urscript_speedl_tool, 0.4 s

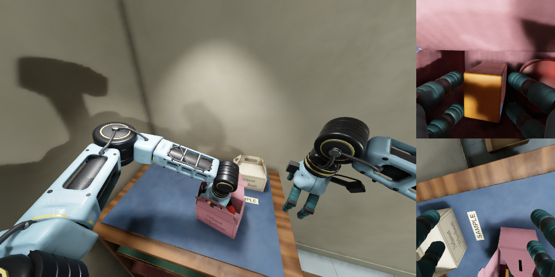R 255 353 260, 5 98 20, -48 20 -85, 90, tips 19 -53 131, 19 53 131, -19 53 131, -19 -53 131. L 22 508 331, -14 96 25, 85 24 -46, 43, tips 19 30 130, 19 -29 131, -19 -29 131, -19 29 131. Base. Camera 584, 0 53 85, 100 0 0

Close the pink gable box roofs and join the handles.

speedl(in_tool([0.000, 0.000, 0.000, 0.00, 0.00, 0.00]), a=5) # right
rq_move(49) # right
set_thumb([0.000, 0.000, 0.000]) # right
set_index([0.000, 0.000, 0.000]) # right
set_middle([0.000, 0.000, 0.000]) # right
set_ring([0.000, 0.000, 0.000]) # right
speedl(in_tool([0.015, -0.024, -0.127, 0.00, 0.00, 0.00]), a=5) # left
rq_move(154) # left
set_thumb([0.000, 0.000, 0.000]) # left
set_index([0.000, -0.003, 0.000]) # left
set_middle([0.000, -0.003, 0.000]) # left
set_ring([0.000, 0.000, 0.000]) # left
set_base([0.000, 0.000, 0.000])
